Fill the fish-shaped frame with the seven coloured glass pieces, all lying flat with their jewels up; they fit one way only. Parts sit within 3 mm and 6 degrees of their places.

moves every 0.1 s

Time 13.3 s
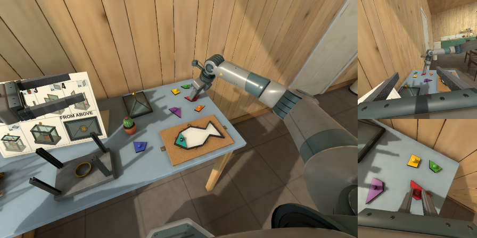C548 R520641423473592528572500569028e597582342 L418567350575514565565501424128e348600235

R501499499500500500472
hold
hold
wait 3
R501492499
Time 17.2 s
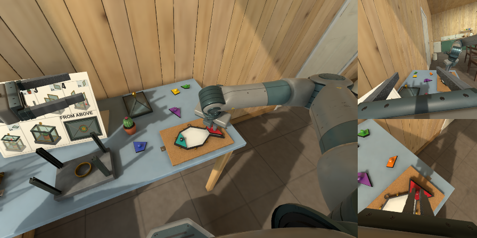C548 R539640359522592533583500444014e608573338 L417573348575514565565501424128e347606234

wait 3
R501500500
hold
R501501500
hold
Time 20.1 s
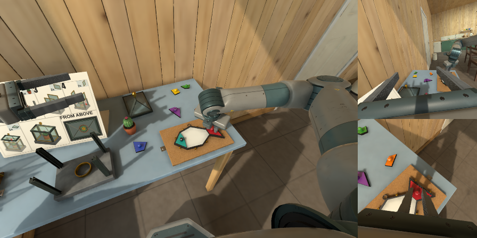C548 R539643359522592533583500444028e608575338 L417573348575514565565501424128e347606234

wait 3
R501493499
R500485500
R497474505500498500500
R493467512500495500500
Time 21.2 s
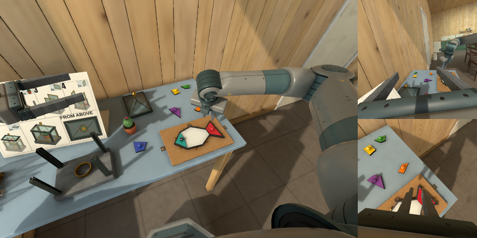C548 R532631370517592535590499457028e605567341 L417573348575514565565501424128e347606234

R466492559501478501500e479491511
R466494560501478501500
R467496560501478501500
R467497560501478501500
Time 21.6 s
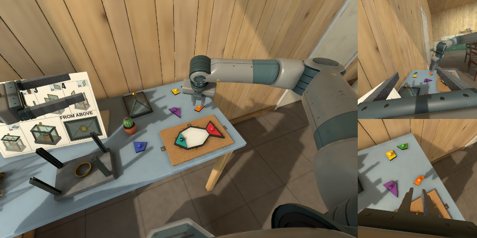C548 R523623390509592537598499479028e600558346 L418567350575514565566501424128e348600235

R466498560501478501500
R466499560501479501500
R466501560501479501500e465500512
R466502560502479501500e462499512
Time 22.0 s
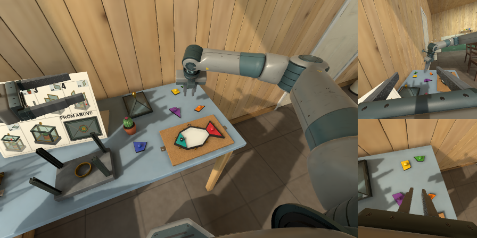C548 R512623409499593538600500502028e590558350 L418567350575514565566501424128e348600235

R467504559502478501500
R468506558502478501500
R470510554501480501500
R473514548501482500500
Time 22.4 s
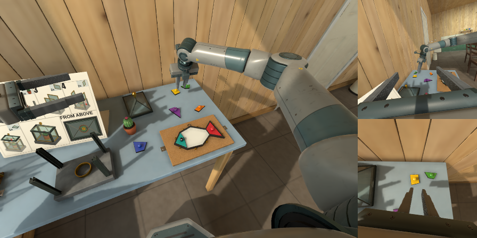C548 R501625428490592537597500526028e577558353 L418567349575514565566501424128e348600235

R479520538501485500500
R485525527502489500500
R492525516502493501500
R497523508
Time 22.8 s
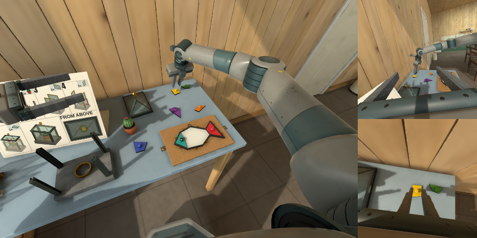C548 R495631438485592535592500539028e566562354 L418567349575514565566501424128e349600234

R500521503
R501520500
R501518500500500500500
R500514499
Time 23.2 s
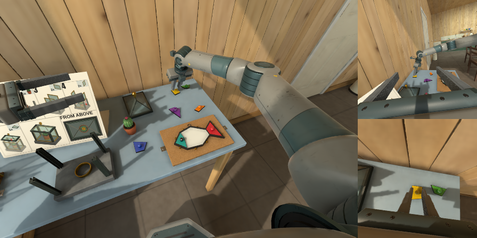C548 R495638439484592536592500540028e564565354 L418567349575514565565501424128e348600235

R500509499
hold
R501502499
hold
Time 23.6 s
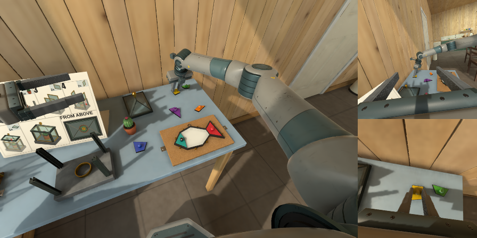C548 R495641439484592536592500540028e564567354 L418567349575514565565501424128e349600234

hold
hold
hold
R501499499500500500472
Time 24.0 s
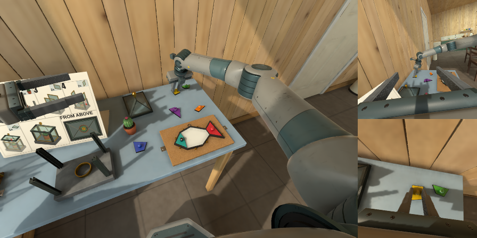C548 R495641440484592536592500540026e563567354 L418567349575514565565501424128e349600235

hold
hold
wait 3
R501492499
R501484498
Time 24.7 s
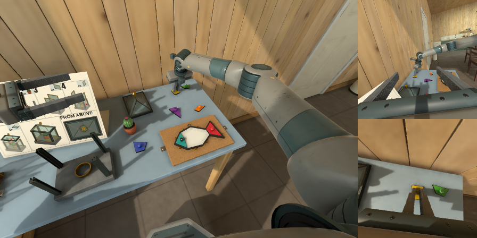C548 R495640440484592536592500540014e563567354 L418567349575514565565501424128e349600235

R502471495500501500500
R503462488
R506460472500503500500
R510464455500505500500
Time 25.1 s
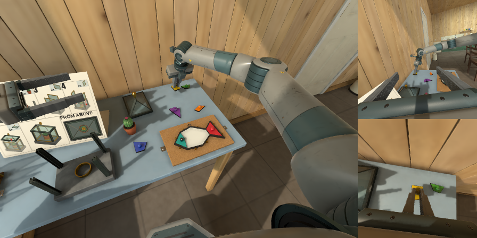C548 R495630435485592536592500538014e568562354 L418567349575514565565501424128e349600234

R513473440500506500500
R515481432499506500500
R515488428499506500500
R515492427499507500500e536496491
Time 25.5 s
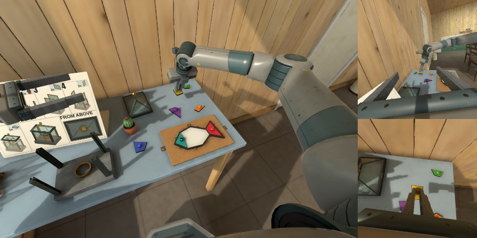C548 R499623415488592538595500532014e583558352 L418567349575514565565501424128e348600235

R515496426499507500500e532498491
R515497426499507500500e526498492
R515499426498507500500e523502492
R515499426498507500500e519502493
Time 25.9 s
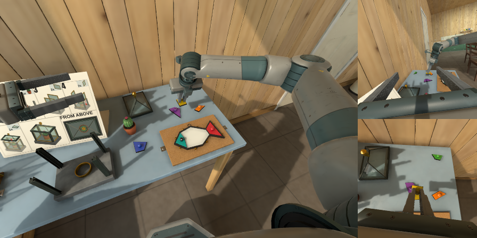C548 R504622392490592539597500524014e593557349 L418567349575514565565501424128e348600235

R515501426498507500500e514504494
R514502426499507500500e508505496
R514503426499507500500
R514504427499507500500
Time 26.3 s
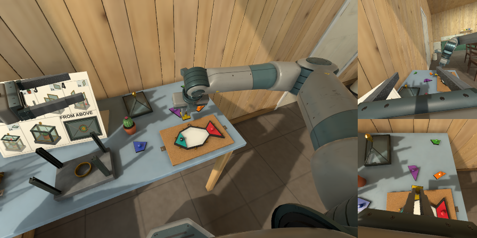C548 R508623369493592539599500517014e597559347 L418567350575514565565501424128e348600235

R514506431499507499500
R513509437499507499500
R511513447499506499500e489517501
R508517458e491515501
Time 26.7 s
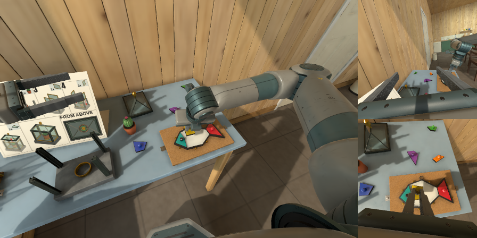C548 R511632348496592539600500510014e595569345 L417573348575514565565501424128e347606234

R506519471500503500500e493516499
R504520482
R502517491
R501514496
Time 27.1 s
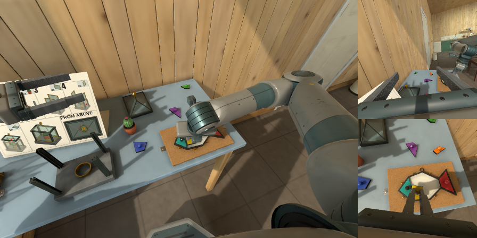C548 R512638342497592539600500508014e593575345 L417573348575514565565501424128e347606234

R501509498
R501505499
R501502500
hold
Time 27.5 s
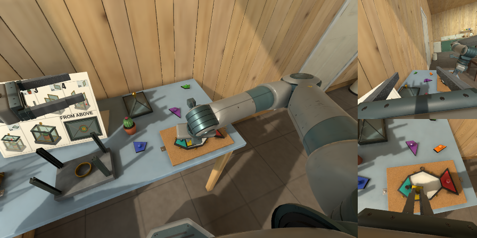C548 R513634344497592539600500508014e594570346 L418567350575514565565501424128e348600235

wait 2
R501501500
R501502500
R501503500
R501504499
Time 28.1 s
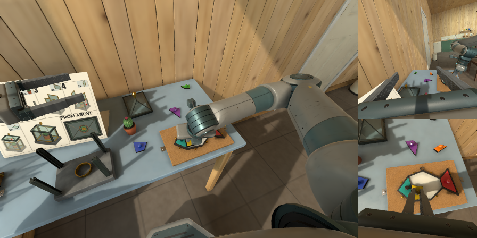C548 R512641343497592539600500508014e594577344 L417573348575514565565501424128e347606233

R501505499
R500505498
R500504498
R500503497
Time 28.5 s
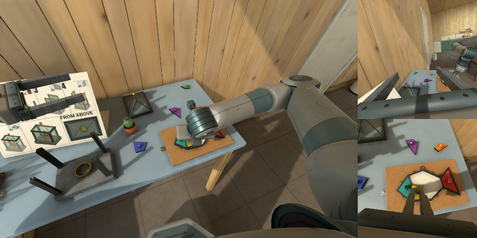C548 R512643342497592539600500508014e594578344 L417573348575514565565501424128e347606233

hold
hold
hold
R500499499
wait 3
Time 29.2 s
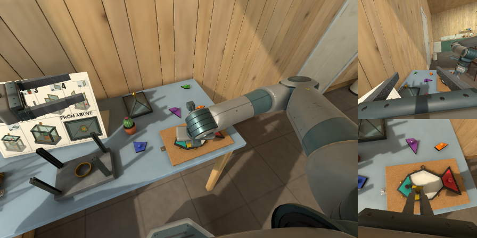C548 R512643342497592539600500508014e593579344 L417573348575514565565501424128e347606233

R501499499500500500514
hold
hold
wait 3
R501493499
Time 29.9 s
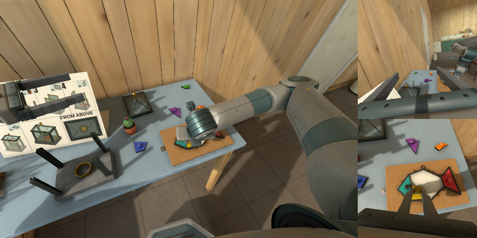C548 R512643342497592539600500508028e593579344 L417573348575514565565501424128e347606233

R501485500
R502472505500499500500
R504465513500498500500e509471503
R509465530500495500500e523467497
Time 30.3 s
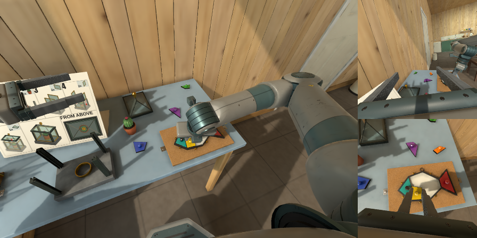C548 R513631345497592539600500509028e595568347 L418567350575514565565501424128e349600235

R514472547499492500500e535469490
R518481560499490500500e541474485
R519488567499489500500e539479484
R520494569500489500500
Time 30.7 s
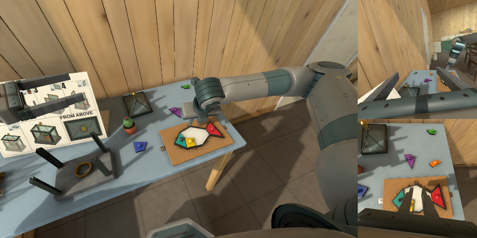C548 R516630360494593537598500518028e605565341 L417573348575514565565501424128e347606234

R519497570500489500500
R520500570500489501500
R520503570500489501500
R519508565501490501500
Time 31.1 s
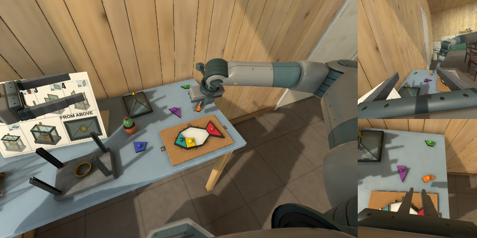C548 R522629382489593535595500530028e612563337 L417573348575514565565501424128e347606234

R517514558501491500500e501503499
R513521545501493500500
R509527532501494500500
R505527518
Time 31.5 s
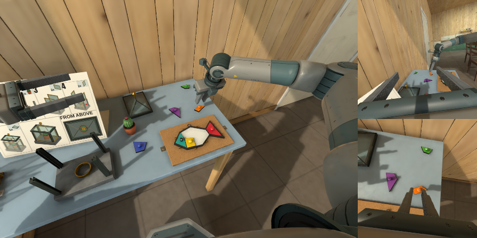C548 R527629400486593534592500538028e613558339 L418567350575514565566501424128e348600235

R503526508
R501522502
R500521499
R500518499
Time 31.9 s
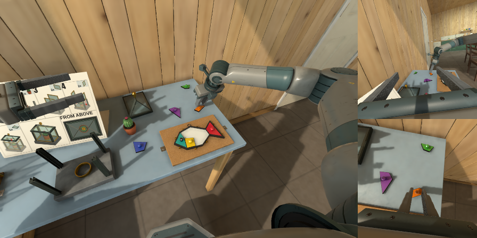C548 R528637402485593534592500540028e612562339 L418567350575514565565501424128e348600235

R500514499
R500509499
R500505499
hold
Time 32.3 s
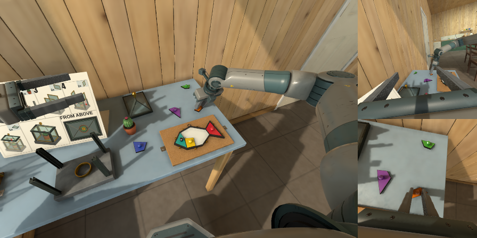C548 R528641402485593534592500540028e612564339 L418567350575514565565501424128e348600235

hold
hold
R501499499500500500472
hold
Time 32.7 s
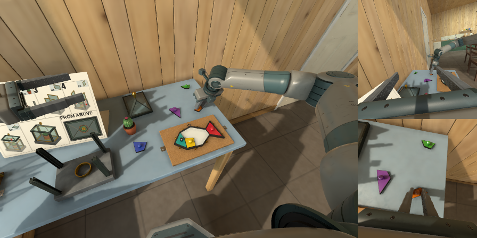C548 R528641402485593535592500540015e612564339 L418567350575514565565501424128e348600235

hold
hold
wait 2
R501492499
R501484499
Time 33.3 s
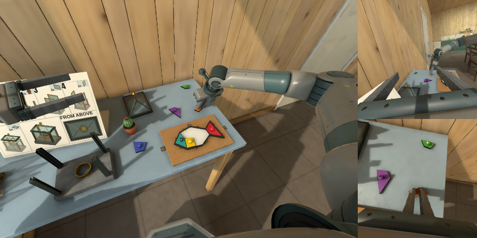C548 R528640402485593534592500540014e612564339 L418567350575514565565501424128e348600235

R500472497500499500500
R499463492500497500500e505481500
R497460479500491500500e512478496
R496462465500485500500
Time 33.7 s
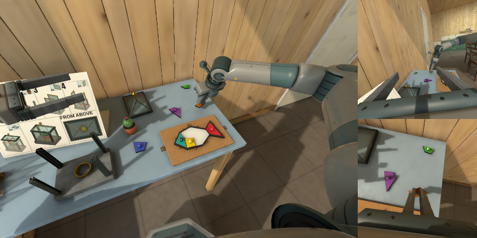C548 R528630399483593534590500544014e614559338 L418567350575514565565501424128e348600235

R494471453500480500500
R493480447499477500500
R493488444499476500500
R493493443499475500500
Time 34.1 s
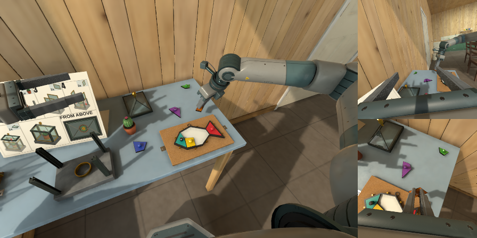C548 R525629381476593529577499564014e620561332 L417573348575514565565501424128e347606234

R492497443499475500500
R492499442499476500500e515498489
R492501443500476500500e513499490
R493502443500476500500e511500491
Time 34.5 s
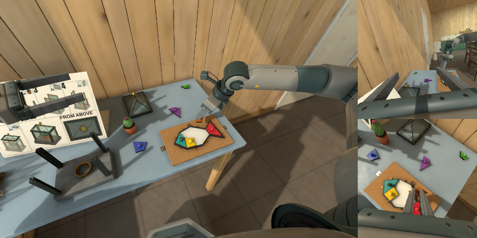C548 R522629364469593522557499582014e625561328 L417573348575514565565501424128e347606234

R493505446499477500500e509502493
R494508451499479500500e505504495
R495513460499482500500e502506497
R496517468500485500500
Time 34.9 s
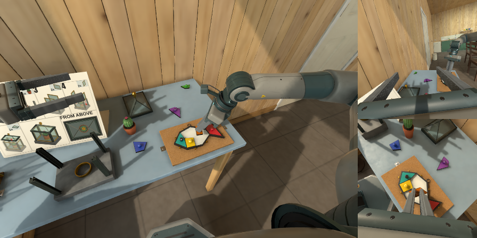C548 R520632349465593514537499593014e627562326 L417573348575514565565501424128e347606234

R497519478
R498519487499494501500
R500516494
R500513498
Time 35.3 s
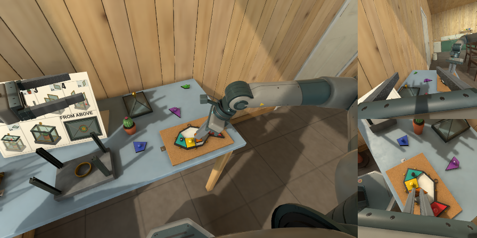C548 R519638345464593511530500595014e627565326 L417573348575514565565501424128e347606234

R500509499500500500500
R500505499
hold
R501501499
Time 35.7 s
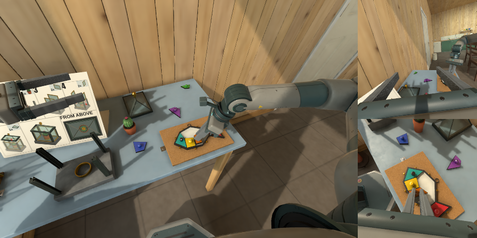C548 R519640345464593511531500595014e627566326 L417573348575514565565501424128e347606234

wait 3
R501500499
R501501499
R501503499
R500505499
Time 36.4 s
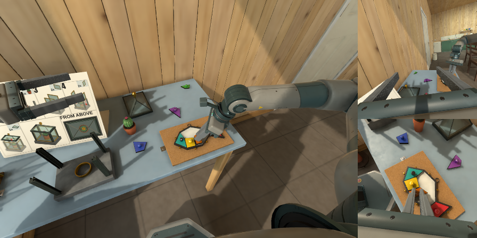C548 R520641345464593511531500595014e627567326 L417573348575514565565501424128e347606234

R500505499
R500505499
R500504498
hold
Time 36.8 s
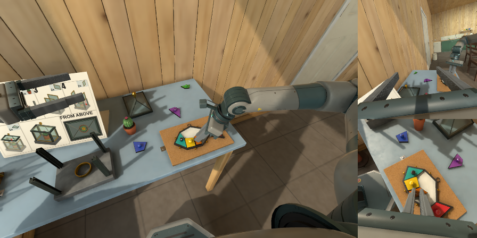C548 R519643345464593511531500595014e627568326 L417573348575514565565501424128e347606234

hold
hold
R501500499
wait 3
R500499499500500500514
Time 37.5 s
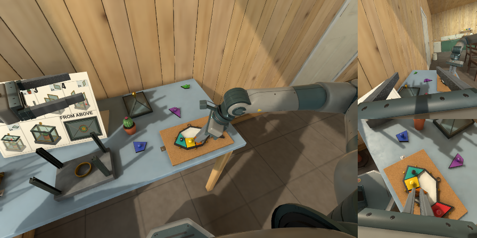C548 R520643344464593511531500595014e627568325 L417573348575514565565501424128e347606234

hold
hold
hold
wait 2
R500493499
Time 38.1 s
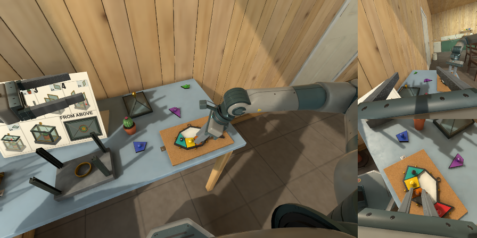C548 R519643344464593511531500595028e627568325 L417573348575514565565501424128e347606234

R500485500
R498473504500502500500
R495465510500505500500e494482508
R487466525500510500500e484484516
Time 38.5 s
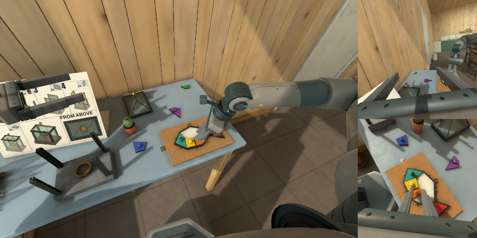C548 R519637346464593512532500595028e627565326 L417573348575514565565501424128e347606234

R479472540500516500500e472487524
R473481553500520500500e463493529
R469488559500523500500e458496531
R468493561501523500500
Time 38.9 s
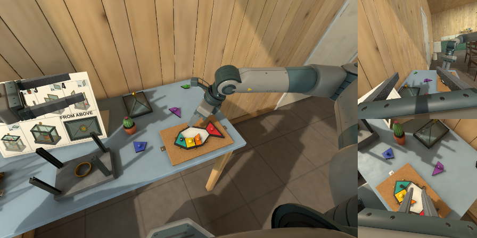C548 R512630360467593518550501587028e617562334 L417573348575514565565501424128e347606234

R468497561501524500500
R469501561501523500500
R469504560501523500500
R471510556501522500500e450506522
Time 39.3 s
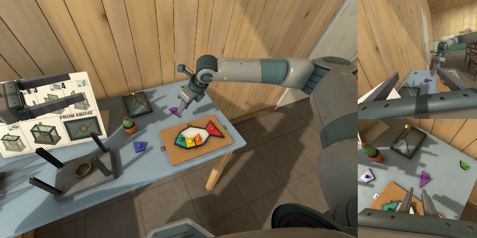C548 R502623381473593525569501572028e603557345 L418567350575514565566501424128e348600235

R474515549501520500500
R481522537501515500500
R488526526502511500500
R494527514
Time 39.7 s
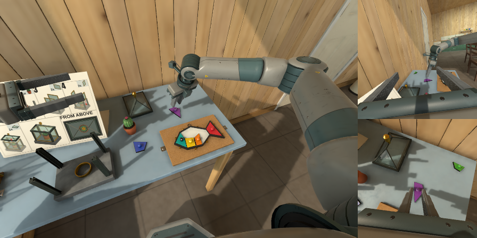C548 R495629395479593530582501558028e591559350 L418567350575514565566501424128e349600235

R498524507
R500522502
R501520500
R501517500
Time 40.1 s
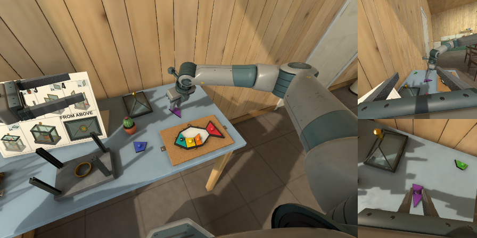C548 R494637397479593531583500556028e589564350 L418567349575514565565501424128e348600235

R501514499
R501508500
R501505499
hold
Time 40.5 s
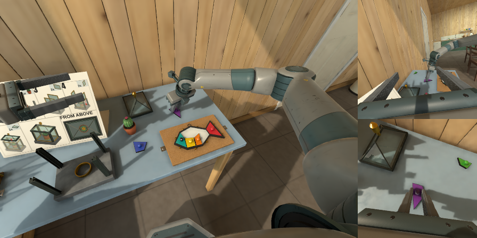C548 R494640397479593531583500556028e589566349 L418567349575514565565501424128e348600235

hold
hold
hold
R501499500500500500472
hold
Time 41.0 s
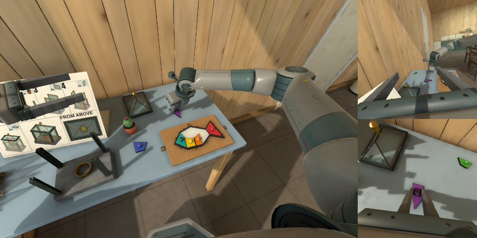C548 R494641397479593532583500556017e589566349 L418567350575514565565501424128e348600235

hold
hold
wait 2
R501492499
R501484499
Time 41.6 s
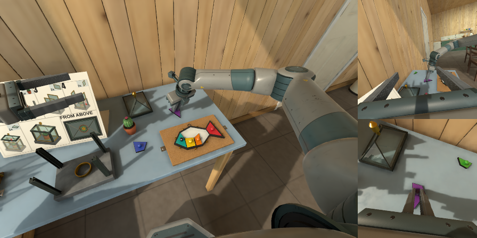C548 R494640397479593531583500556015e589566349 L418567350575514565565501424128e348600235

R502472498500501500500
R505464494500503500500
R513459484500507500500e513478499
R523461472500513500500e520479496
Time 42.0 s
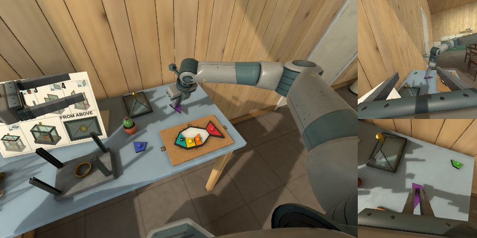C548 R496630394481593533585500552015e591562349 L418567349575514565565501424128e348600235

R532469461500517500500e525483493
R538479453500521500500
R541488449499522500500
R542494448499523500500
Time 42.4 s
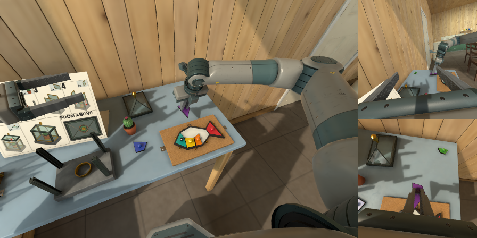C548 R508623381488592536595500532015e599557347 L418567350575514565565501424128e348600235

R543499447499524500500
R543502448499524499500e520504490
R540505450499522499500e516505491
R536509455499520499500e513507492
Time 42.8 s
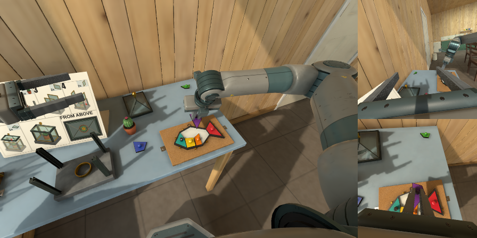C548 R520623365497592538600500508015e607559343 L418567350575514565565501424128e348600235

R530515463499517499500
R523519472500513499500
R515521482500509500500
R508520489
